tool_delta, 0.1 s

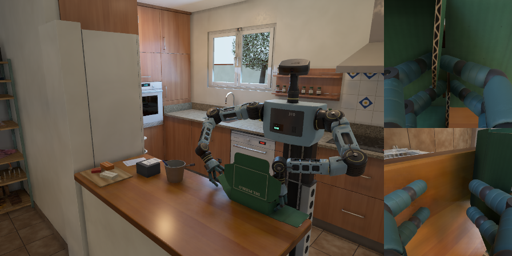R 167 644 1384, 50 71 -51, 49 -71 -50, 46, tips 19 -31 131, 19 31 131, -19 31 131, -19 -31 131. L 405 670 1136, 0 100 0, 69 0 -72, 0, tips 18 -3 122, 19 -17 129, -19 -8 128, -19 8 128. Base. Camera 1627, 0 23 97, 100 1 0

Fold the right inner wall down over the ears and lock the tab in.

R502508501500500500501t500500500i500500500m500500500r500500500 L501500503500500500500t500495497i500510497m500504499r500495498 B500500500
